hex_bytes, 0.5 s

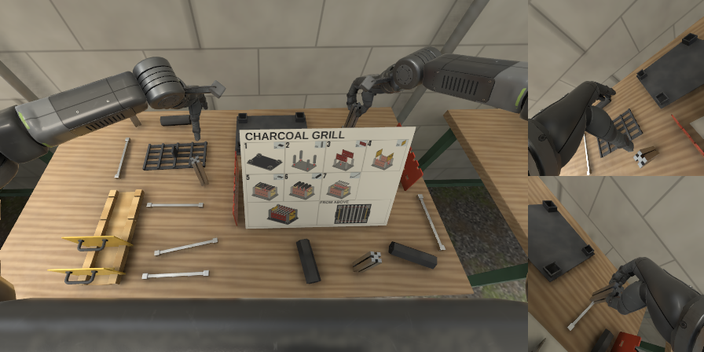R 283 504 555, 1 100 -1, -33 1 94, 19, tips 16 28 124, 24 62 125, 7 61 125, -10 42 56, -22 42 51. L -178 472 475, 0 100 0, 0 0 -100, 96, tips 15 12 123, 21 -106 124, 4 -106 125, -13 -107 122, -28 -104 102. Base. Head 0 58. Camera 1457, 0 85 53, 100 0 0

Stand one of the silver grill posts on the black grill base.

8577FA84480D7FD81CF4F8008008008008008008008008008008008008008008007FC7FE802800800800000800800800800800800800800800800800800800800800800800800800800
